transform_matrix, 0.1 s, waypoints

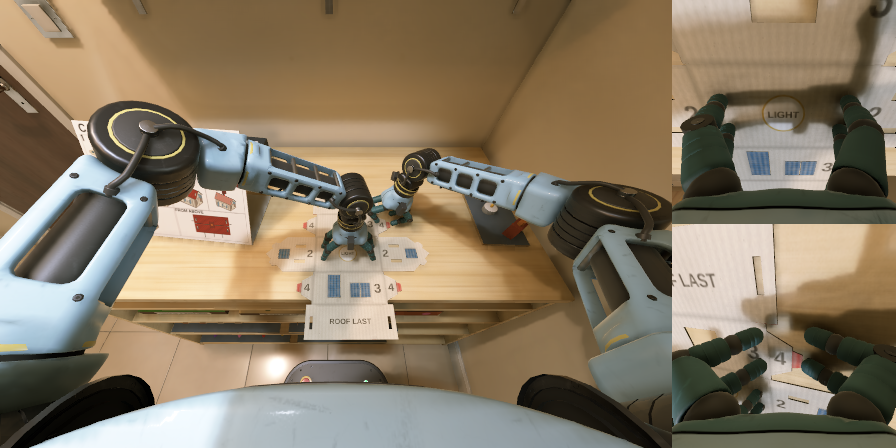R 543 -144 0, 0 26 -97, 0 -97 -26, 35, tips 19 -26 110, 19 26 110, -19 26 110, -19 -26 110. L 427 -34 13, 0 0 -100, 0 -100 0, 112, tips 19 67 131, 19 -66 131, -19 -67 131, -19 67 131. Base. Head 0 54. Camera 124 -1 555, 59 0 -81, 0 -100 0
right matrix: 1.000 0.000 0.000 0.543 0.000 -0.967 0.255 -0.144 0.000 -0.255 -0.967 0.000; gripper: 0.035; thumb: 0.019 -0.026 0.110; index: 0.019 0.026 0.110; middle: -0.019 0.026 0.110; ring: -0.019 -0.026 0.110
left matrix: 1.000 0.000 0.001 0.427 0.000 -1.000 -0.001 -0.034 0.001 0.001 -1.000 0.013; gripper: 0.112; thumb: 0.019 0.067 0.131; index: 0.019 -0.066 0.131; middle: -0.019 -0.067 0.131; ring: -0.019 0.067 0.131
base: 0.000 0.000 0.000
head: -0.001 0.941

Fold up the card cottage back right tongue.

right matrix: 1.000 -0.003 -0.004 0.543 -0.002 -0.967 0.254 -0.140 -0.004 -0.254 -0.967 -0.001; middle: -0.019 0.026 0.111
left matrix: 1.000 -0.001 -0.002 0.427 -0.001 -1.000 -0.004 -0.034 -0.002 0.004 -1.000 0.005; gripper: 0.102; thumb: 0.019 0.066 0.131; index: 0.019 -0.063 0.133; middle: -0.019 -0.063 0.132; ring: -0.019 0.065 0.131
head: -0.012 0.931
